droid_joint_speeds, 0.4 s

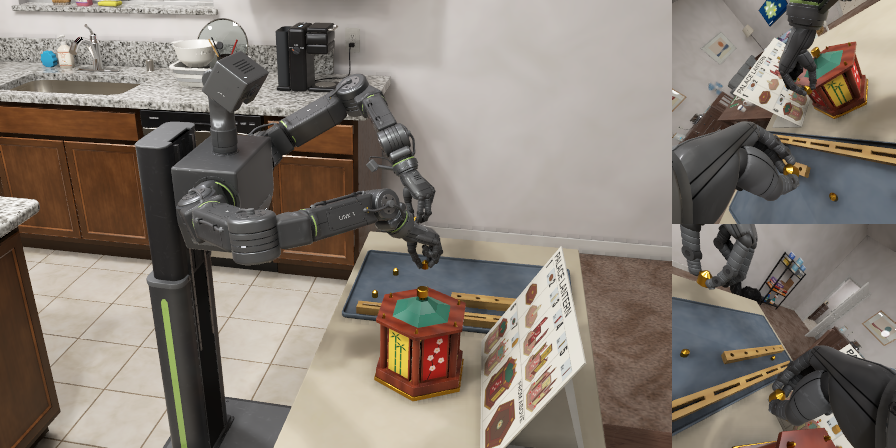R joints 111 51 -106 105 81 -48 31, 578 -152 197, 11 5 -99, 87 48 12, 9, tips 12 27 105, 20 48 106, 5 49 105, -8 35 48, -18 34 44. L joints 122 31 -112 103 94 -48 36, 532 23 223, 1 0 -100, -78 62 0, 9, tips 13 -28 104, 20 -50 105, 5 -50 105, -8 -35 49, -18 -35 44. Torso joints 682. Base. Camera 726 -1592 979, -22 88 -43, 97 23 -2

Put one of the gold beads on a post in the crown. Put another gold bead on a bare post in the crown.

[0.13, 0.33, 0.18, 0.08, 0.56, -0.23, -0.73, 1.00, 0.000, 0.000, 0.000, 0.000, 0.000, 0.000, 0.000, 0.000, 0.000, 0.000, 0.000, 0.000, 0.000, 0.000, 0.000, 0.07, -0.09, 0.06, -0.03, 0.09, -0.06, 0.00, 1.00, 0.000, 0.003, 0.000, 0.000, 0.000, 0.000, 0.000, 0.000, 0.000, 0.000, 0.000, 0.000, 0.000, 0.000, 0.000, -0.001, 0.000, 0.000, 0.000]
